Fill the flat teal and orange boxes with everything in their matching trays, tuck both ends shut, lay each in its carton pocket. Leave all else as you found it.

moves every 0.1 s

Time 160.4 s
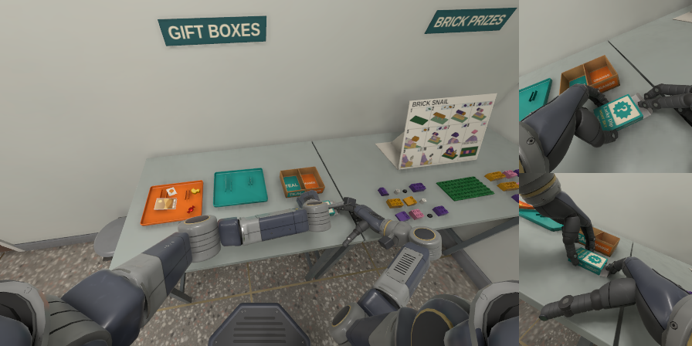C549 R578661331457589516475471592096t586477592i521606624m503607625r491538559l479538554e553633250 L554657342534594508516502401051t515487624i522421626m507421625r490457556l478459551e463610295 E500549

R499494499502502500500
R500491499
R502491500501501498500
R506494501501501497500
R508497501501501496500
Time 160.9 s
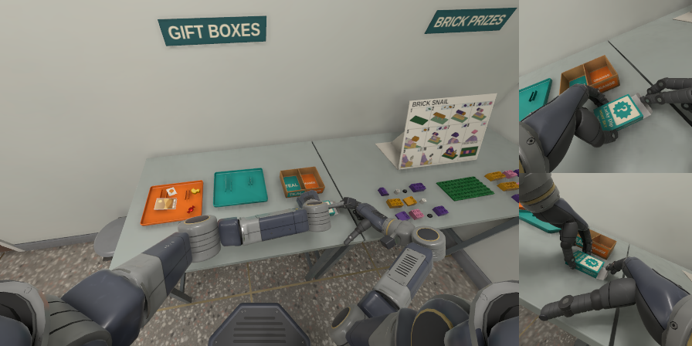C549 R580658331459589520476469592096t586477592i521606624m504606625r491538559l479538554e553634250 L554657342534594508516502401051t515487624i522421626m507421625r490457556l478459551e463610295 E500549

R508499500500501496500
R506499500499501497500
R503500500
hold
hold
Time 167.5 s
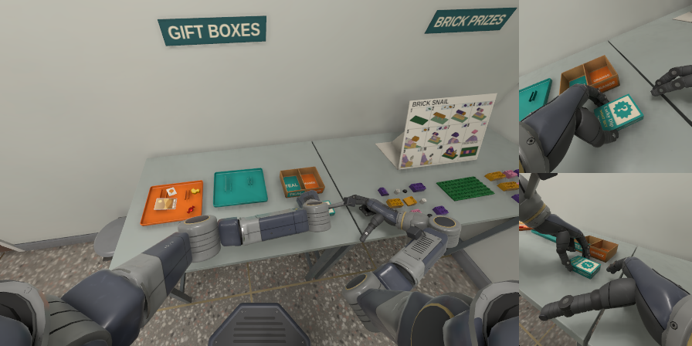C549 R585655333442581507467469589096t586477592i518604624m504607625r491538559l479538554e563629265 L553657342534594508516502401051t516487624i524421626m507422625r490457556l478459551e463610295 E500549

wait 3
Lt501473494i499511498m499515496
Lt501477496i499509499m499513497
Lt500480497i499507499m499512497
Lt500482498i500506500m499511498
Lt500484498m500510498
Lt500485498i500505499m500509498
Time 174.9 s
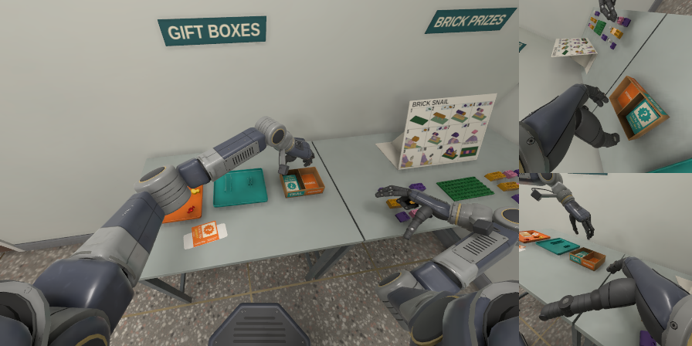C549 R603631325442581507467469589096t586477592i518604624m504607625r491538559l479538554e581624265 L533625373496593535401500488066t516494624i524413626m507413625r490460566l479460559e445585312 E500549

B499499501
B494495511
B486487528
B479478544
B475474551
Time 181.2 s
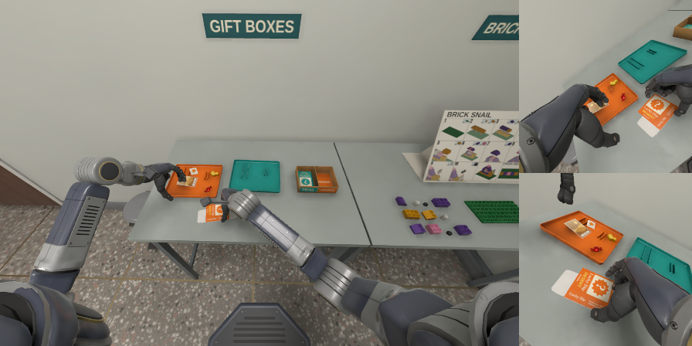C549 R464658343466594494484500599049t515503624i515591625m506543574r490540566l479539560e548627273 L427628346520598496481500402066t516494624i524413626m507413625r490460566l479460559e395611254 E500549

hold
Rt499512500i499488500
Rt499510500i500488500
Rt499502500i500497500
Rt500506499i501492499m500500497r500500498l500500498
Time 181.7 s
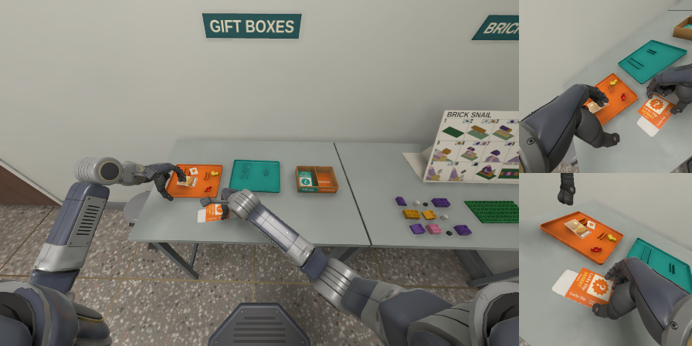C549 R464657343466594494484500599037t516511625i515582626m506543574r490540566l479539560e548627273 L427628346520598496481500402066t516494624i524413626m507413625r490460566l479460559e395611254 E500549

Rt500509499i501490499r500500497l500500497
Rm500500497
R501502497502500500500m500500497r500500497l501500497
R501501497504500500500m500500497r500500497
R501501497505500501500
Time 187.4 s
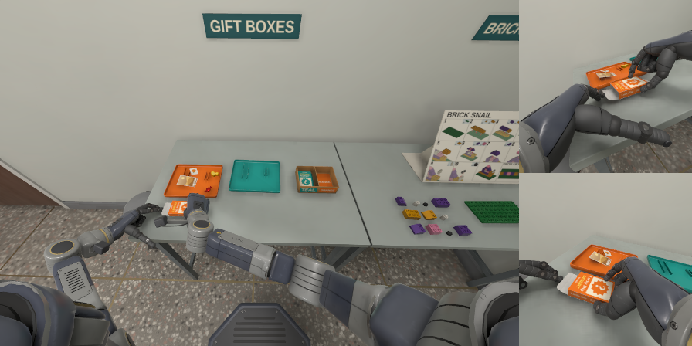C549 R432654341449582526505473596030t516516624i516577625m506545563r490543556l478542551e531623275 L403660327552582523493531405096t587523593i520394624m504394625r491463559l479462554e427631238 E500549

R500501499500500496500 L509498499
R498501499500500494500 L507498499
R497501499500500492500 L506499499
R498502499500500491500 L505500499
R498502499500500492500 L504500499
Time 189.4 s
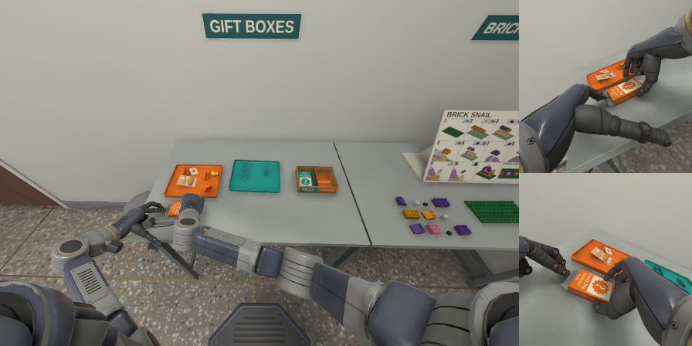C549 R431655341466590526500472596029t516517624i516577625m506545563r490543556l478542551e524618278 L405658327538589526493530405096t587523593i522400626m504394625r491463559l479462554e437633239 E500549

L493498499499499505500
L498499499500499503500i500496499
L500500499
hold
hold
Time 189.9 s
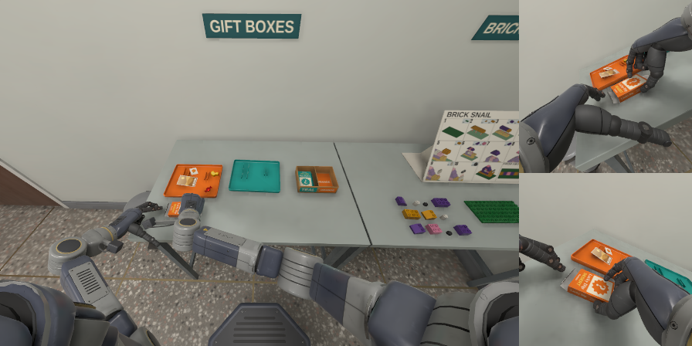C549 R431655341466590526500472596029t516517624i516577625m506545563r490543556l478542551e524618278 L403658327533591526493529405096t587523593i521394624m504394625r491463559l479462554e437633239 E500549

hold
L504498500
L508498500
L508500500
L505502499
L503502499
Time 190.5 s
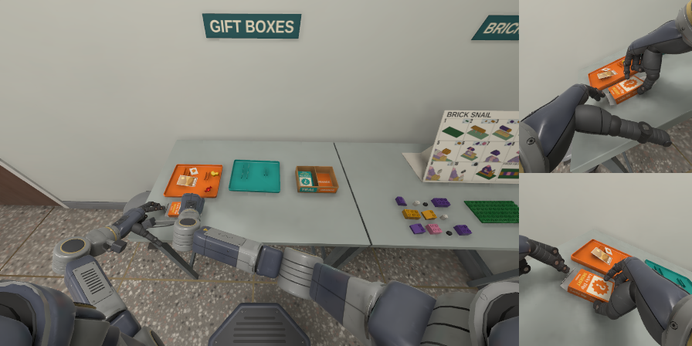C549 R431655341466590526499472596029t516517624i516577625m506545563r490543556l478542551e524618278 L405658327533591526493529405096t587523593i521394624m504394625r491463559l479462554e439633239 E500549

L502502499
L502503499
L501504499
L501504500
L502503500
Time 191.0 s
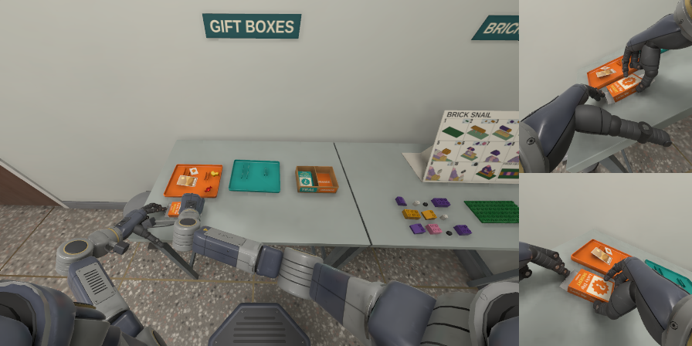C549 R431655341466590526500472596029t516517624i516577625m506545563r490543556l478542551e524618278 L406660327533591526493529405096t587523593i521394624m504394625r491463559l479462554e440633239 E500549

L503502499i500502501
L502502499i500504502
L502501499i500505502
L503501500499501498500
L503500500499503496500i500504501
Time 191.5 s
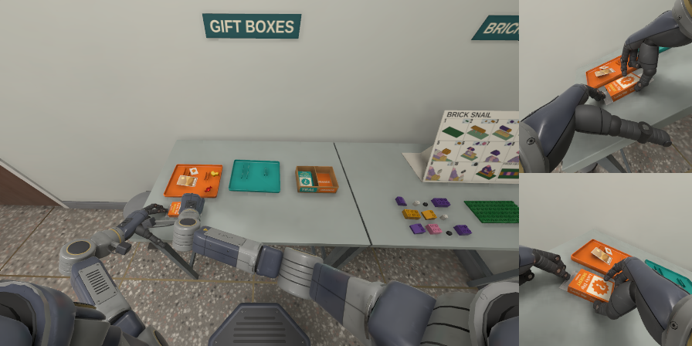C549 R431655341466590526499472596029t516517624i516577625m506545563r490543556l478542551e524618278 L407661328534591525493529405096t587523593i521398625m504394625r491463559l479462554e440633239 E500549

L502500500500504495500i501502501
L502500499500502496500i501501501
Li502501501
Li502499500
Li503496499
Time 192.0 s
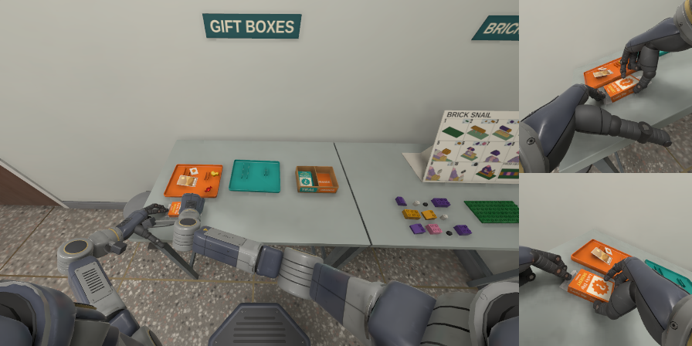C549 R431655341466590526500472596029t516517624i516577625m506545563r490543556l478542551e524618278 L407661328540589524492529405096t587523593i521397625m504394625r491463559l479462554e438633239 E500549

Li502495498
Li501495498
L501500500500501500500i499495498
L501500501500502499500i498493497
L500500500500503498500i497495498
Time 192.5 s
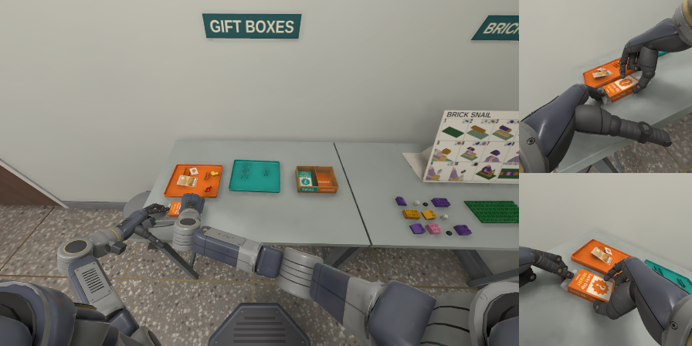C549 R431655341466590526500472596029t517517624i516578626m506545563r490543556l478542551e524618278 L407661328541588524491530405096t587523593i521391623m504394625r491463559l479462554e437633239 E500549

L499500500500503497500i497499500
L499499500500503497500i499504502
L500499500500504497500i501508503
L500500500501504497500i503511504
L500500500500504498500i504509503
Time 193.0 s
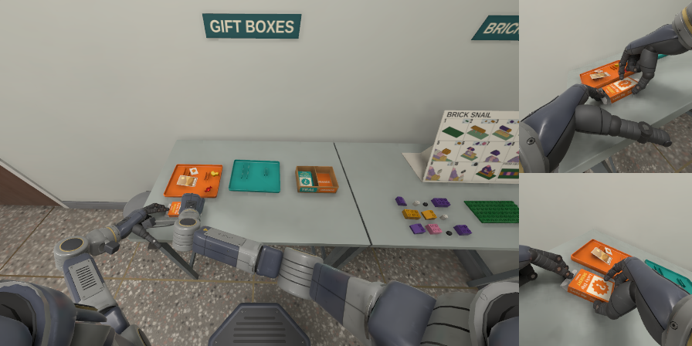C549 R431655341466590526500472596029t516517624i516577626m506545563r490543556l478542551e524618278 L407661328547585522487531406096t587523593i520395624m504394625r491463559l479462554e431632240 E500549

L500499500499504498500i504508503
L500499500499505498500i503505502
L500500500500505498500i501500500
L500500500500505498500i498496499
L500500500499505498500i495492497
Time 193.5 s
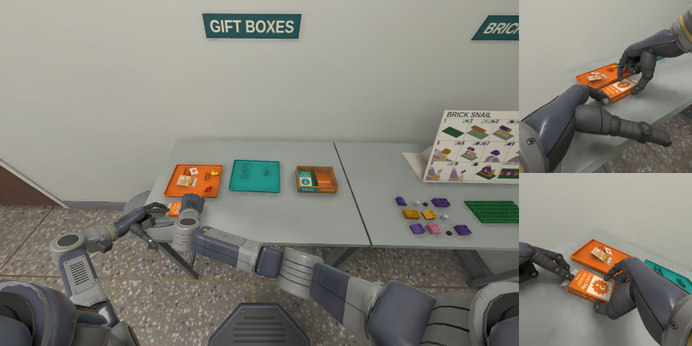C549 R431655341466590526499472596029t516517624i516578626m506545563r490543556l478542551e524618278 L406660328552583517480531407096t587523593i523397625m504394625r491463559l479462554e425630241 E500549

L500500500499505499500i493490496
L499499501499505499500i493492496
L499499501500505499500i496497498m501500499
L499499501500505499500i501502501m501499499
L500498501499505499500i506508504
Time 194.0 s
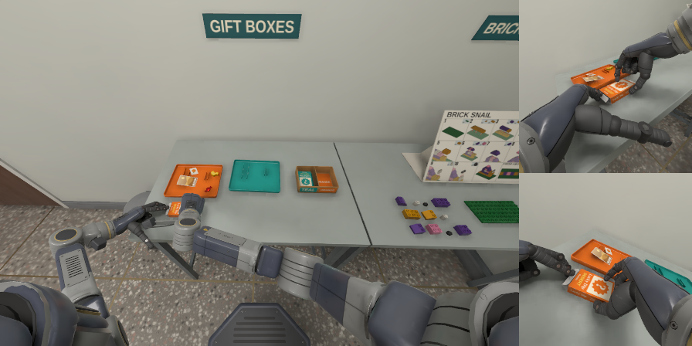C549 R431655341466590526499472596029t516517624i516578626m506545563r490543556l478542551e524618278 L406660329556582511473531409096t587523593i517390622m504394625r491463559l479462554e419628244 E500549

L500499501499505499500m500499500
L500499501499506498500
L500498501499506498500
L501498501499505498500
L501498500499505498500
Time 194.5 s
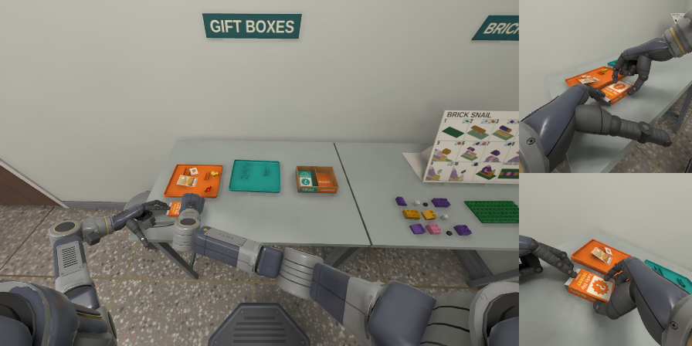C549 R431655341466590526500472596029t516517624i516577626m506545563r490543556l478542551e524618278 L406659329560580504465531412096t587523593i522395624m504393625r491463559l479462554e413625247 E500549

L502499500i501503501
L503498500499502499500e494496501
L503498499499501498500
L502498499499501498500
L504498500499501497500
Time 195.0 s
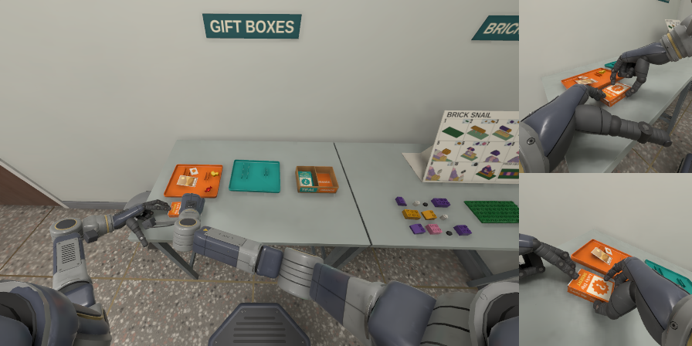C549 R431656341466590526499472596029t516517624i516578626m506545563r490543556l478542551e524618278 L406659329563578501463531413096t587523593i523397625m504393625r491463559l479462554e410623249 E500549

L504498500499501497500
L504499499m501500501
L504498499500499500500m502499501
L502496497501494503500m504499501
L497493495502489505500m505498501
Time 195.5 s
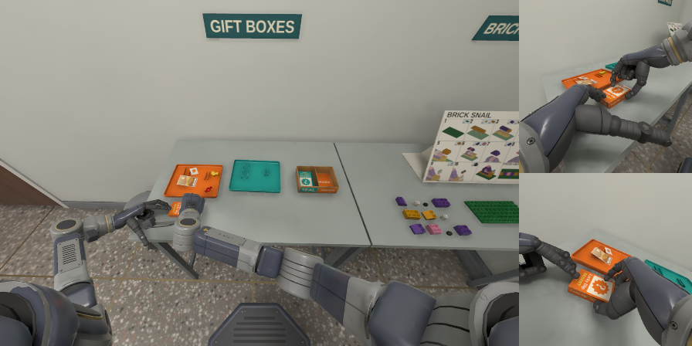C549 R431656341466590526500472596029t516517624i516577625m506545563r490543556l478542551e524618278 L407658329563577503466531411096t587523593i523397625m504394626r491463559l479462554e412625247 E500549

L489490495502486506500m505497500
L484491495502486506500m500500499
L486495496501490504500m497501499
L492498498500494501500
hold
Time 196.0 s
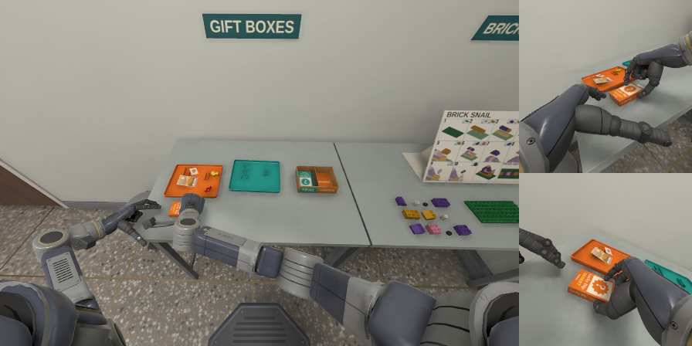C549 R431656341466590526500472596029t516517624i516578626m506545563r490543556l478542551e524618278 L401655328555582517483531406096t587523593i523397625m505393625r491463559l479462554e419628242 E500549

Lm499500500
hold
hold
hold
R501499499
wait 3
Rt501506500i500492499 Lt485500511i501504500m502504500r499497507l500498506
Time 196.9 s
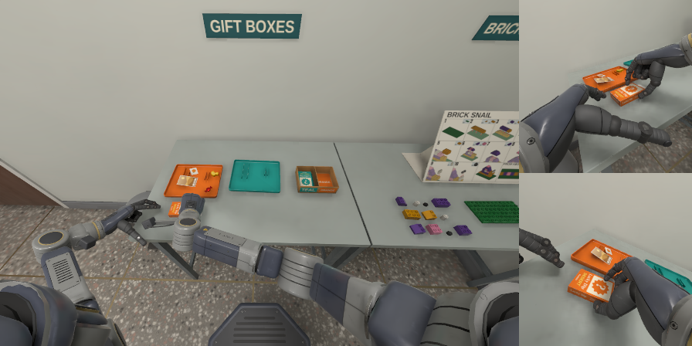C549 R431655341466591526500472596029t516517624i516578626m506545563r490543556l478542551e524618278 L401655328555582517483531406096t587523593i523397625m504393625r491463559l479462554e419628242 E500549

R501501499t500502500i500497500 Lt453494528m502505500
R501502499t500499500i500501500 Lt431484529i501503500m502505500
Rt500498500i501502500 Lm501505500r500499502
Rt500496500i501504500
Rt500494500i500504500 Lt492493501
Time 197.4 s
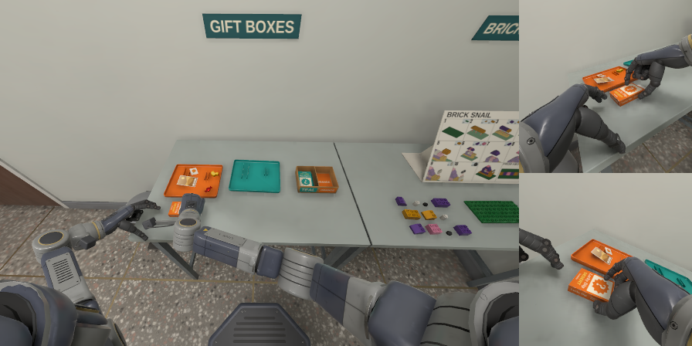C549 R431656341466590526500472596031t517517624i516580626m506545563r490543556l478542551e524618278 L401655328555582517483531406093t519510624i524402625m506401625r490460566l478460560e419628242 E500549

Rt498489500i499508500m500499505r500498504l501498504 L500500499t496493502i500503500m500502500r500500499l501500499
Rt498488500m500498507l500499503 Lt497486503i500507501m500506500r500500497l501500498
Rt497487500i499503500m500498508r500498507l501498506 Lt498479503i499510501m500509500l501500497
Rt497488500m500500506l500499503 Lt498481503r500500497
Rt497488500m500501504r500500504l500500503 Lt496499499i500493499m500495500r500500502l500500502
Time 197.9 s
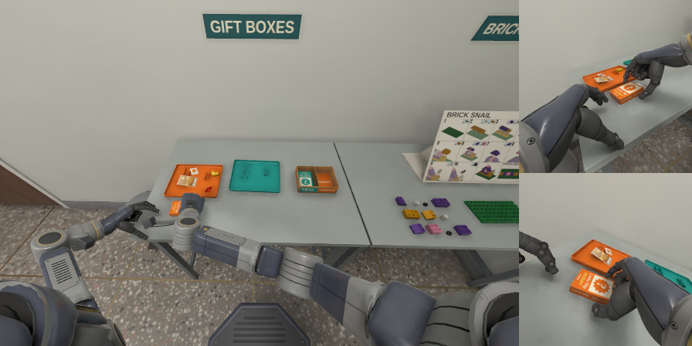C549 R431655342466590526500472596039t516510624i515587626m506542571r490540562l479539556e524618279 L400655328555582516483530406079t518505625i523411626m506410625r490460563l479460557e419628242 E500549

Rt497489500m500501503r500500502l500500502 Lt495500498r500500502l500500502
R502503499r500500502
R502502499t496490500r500500502 Lt495497499r500500501
R501501498l501500501 Lt494495500
R501496498t495493499 Lt494494500
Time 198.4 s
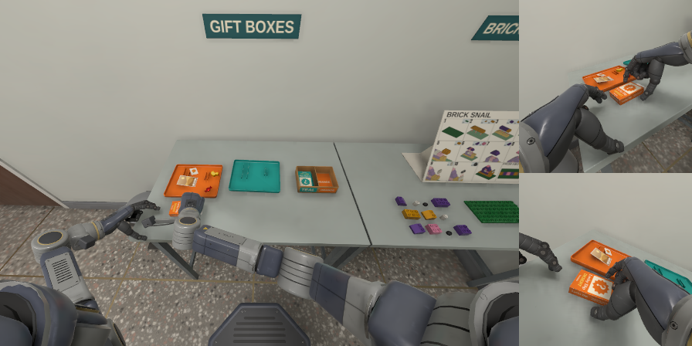C549 R431654341466590526500472596046t516504625i515587626m506543574r490540566l478539559e524618278 L400655328555582516483530406091t518508623i524402625m507402625r490460566l479460559e419628242 E500549

R501490498 L503497502501499501500t493494500
R501483500t499501499l500500501 L512486509497496504500t493493501
R503478500t502507500 L523475518492493508500t493492501
R512475500 L537475527487490511500t499495501
R523475500t502505501 L545485532485488512500t503501501
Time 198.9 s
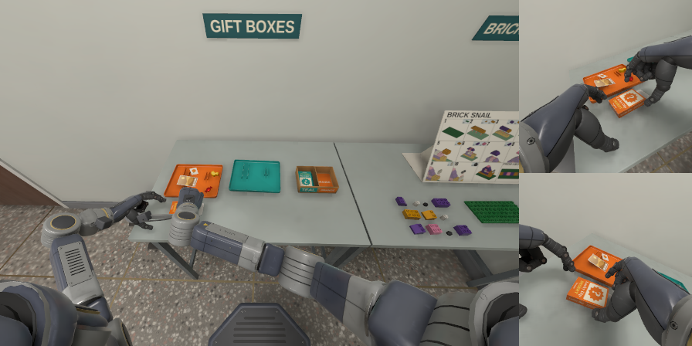C549 R433646341466590526500472596045t514505624i515587626m506543574r490541566l479539560e526619278 L409648334545589510490517402084t511501624i524402625m506402625r490460566l479460559e422629243 E500549

R535478499 L537501526488490510500t504503501
R544482499 L523514515491492507500
R548486499 L510513506
R548488499 L503505501499499501500
R540491499
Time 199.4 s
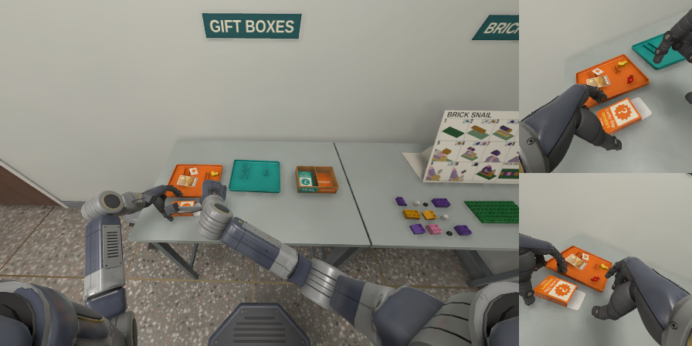C549 R455636341466590526500472596043t515507625i515587626m506543574r490541566l479539560e540627272 L419651342534594502501502400088t514504625i524402625m506402625r490460566l479460559e423630246 E500549

R530494500
R517497500
hold
hold
hold
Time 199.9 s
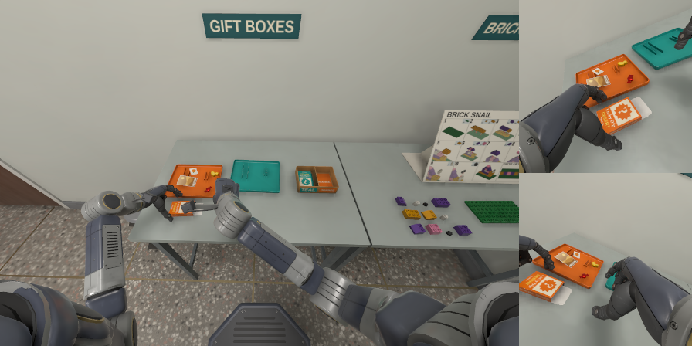C549 R463635341466590526499472596043t515507625i515587626m506543574r490541566l479539560e544629268 L419651342534594502501502400088t514504625i524402625m506402625r490460566l479460559e423630246 E500549

L502507501500498500500t501497500i500504500m500504500
L503514502500496500500t501490500i500512500m500512500
L502513501t500490500i500512500m500512500
L501507500t500491499i500512500m500512500
Lt500491499i500512500m500512500
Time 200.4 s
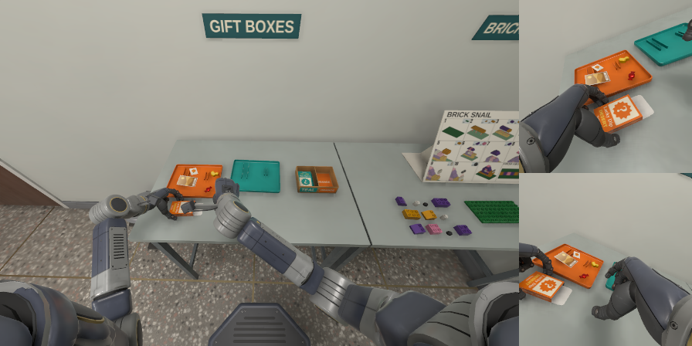C549 R463635341466590526500472596043t515507625i515587626m506543574r490541566l479539560e544629268 L420656343534594503504502400064t515494625i523415625m506415625r490460566l479460559e425630245 E500549

Lt500490500i500511500m500511500
Lt500490500i500505500m500505500
Lt500497500i500500499m500500499
Lt500493500i500502500m500502499r500500499l500500499
Lt501490499i499505499m500505498r500500497l500500497
